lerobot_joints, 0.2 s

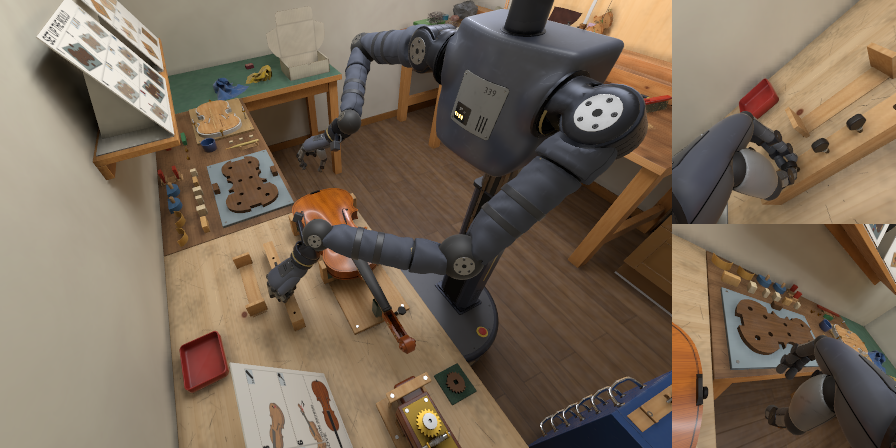R joints 6 78 -46 132 5 -80 106, 388 -395 943, 13 -11 -99, 77 -62 17, 41, tips 15 19 125, 24 75 126, 7 75 125, -10 40 66, -22 39 60. L joints 40 0 -45 66 3 -66 42, 640 -3 881, 1 0 -100, -100 5 -1, 3, tips 15 -36 124, 24 -53 126, 6 -54 125, -10 -40 63, -21 -39 57. Torso joints 809. Base. Camera 679 466 1610, -27 -63 -73, -89 44 -6
{"right_j1.pos": 6.1, "right_j2.pos": 78.4, "right_j3.pos": -45.9, "right_j4.pos": 132.4, "right_j5.pos": 5.3, "right_j6.pos": -79.8, "right_j7.pos": 106.0, "right_grip.pos": 43, "right_thumb_x.pos": 15.1, "right_thumb_y.pos": 18.5, "right_thumb_z.pos": 124.8, "right_index_x.pos": 23.6, "right_index_y.pos": 74.8, "right_index_z.pos": 125.5, "right_middle_x.pos": 6.5, "right_middle_y.pos": 74.8, "right_middle_z.pos": 125.3, "right_ring_x.pos": -9.8, "right_ring_y.pos": 40.2, "right_ring_z.pos": 65.9, "right_little_x.pos": -21.5, "right_little_y.pos": 38.9, "right_little_z.pos": 59.7, "left_j1.pos": 39.8, "left_j2.pos": 0.2, "left_j3.pos": -45.4, "left_j4.pos": 65.6, "left_j5.pos": 3.2, "left_j6.pos": -65.9, "left_j7.pos": 41.8, "left_grip.pos": 3, "left_thumb_x.pos": 14.9, "left_thumb_y.pos": -36.1, "left_thumb_z.pos": 123.9, "left_index_x.pos": 24.0, "left_index_y.pos": -53.4, "left_index_z.pos": 125.8, "left_middle_x.pos": 6.5, "left_middle_y.pos": -54.0, "left_middle_z.pos": 125.0, "left_ring_x.pos": -9.6, "left_ring_y.pos": -40.2, "left_ring_z.pos": 62.8, "left_little_x.pos": -20.6, "left_little_y.pos": -38.8, "left_little_z.pos": 56.6, "t1.pos": 808.6, "forward.pos": 0.0, "left.pos": 0.0, "turn_left.pos": 0.0}

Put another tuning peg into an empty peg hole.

{"right_j1.pos": 6.0, "right_j2.pos": 78.4, "right_j3.pos": -45.9, "right_j4.pos": 132.5, "right_j5.pos": 5.2, "right_j6.pos": -79.8, "right_j7.pos": 106.1, "right_grip.pos": 43, "right_thumb_x.pos": 15.1, "right_thumb_y.pos": 18.2, "right_thumb_z.pos": 124.8, "right_index_x.pos": 24.4, "right_index_y.pos": 74.8, "right_index_z.pos": 125.5, "right_middle_x.pos": 6.6, "right_middle_y.pos": 74.7, "right_middle_z.pos": 125.3, "right_ring_x.pos": -9.9, "right_ring_y.pos": 40.3, "right_ring_z.pos": 65.9, "right_little_x.pos": -21.3, "right_little_y.pos": 38.9, "right_little_z.pos": 59.8, "left_j1.pos": 40.0, "left_j2.pos": 0.4, "left_j3.pos": -45.2, "left_j4.pos": 66.7, "left_j5.pos": 3.5, "left_j6.pos": -67.0, "left_j7.pos": 41.6, "left_grip.pos": 0, "left_thumb_x.pos": 17.9, "left_thumb_y.pos": -57.4, "left_thumb_z.pos": 115.4, "left_index_x.pos": 21.1, "left_index_y.pos": -41.8, "left_index_z.pos": 121.1, "left_middle_x.pos": 5.4, "left_middle_y.pos": -43.6, "left_middle_z.pos": 119.4, "left_ring_x.pos": -9.6, "left_ring_y.pos": -40.3, "left_ring_z.pos": 60.0, "left_little_x.pos": -20.2, "left_little_y.pos": -39.9, "left_little_z.pos": 54.3, "t1.pos": 808.7, "forward.pos": 0.0, "left.pos": 0.0, "turn_left.pos": 0.0}
